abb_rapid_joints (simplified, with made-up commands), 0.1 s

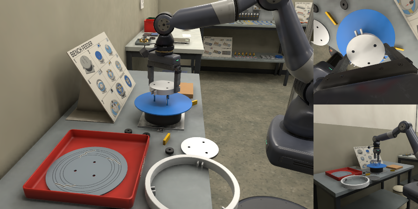R joints -19 40 62 0 78 -59, 565 174 136, -1 0 -100, 98 -21 -1, 103. Torso joints 455. Camera 216 1001 479, 37 -83 -42, -91 -42 1
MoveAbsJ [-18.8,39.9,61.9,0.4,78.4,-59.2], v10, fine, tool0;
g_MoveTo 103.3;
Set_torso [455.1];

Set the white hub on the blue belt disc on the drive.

MoveAbsJ [-18.9,40.0,62.2,0.3,78.1,-59.6], v20, fine, tool0;
g_MoveTo 93.8;
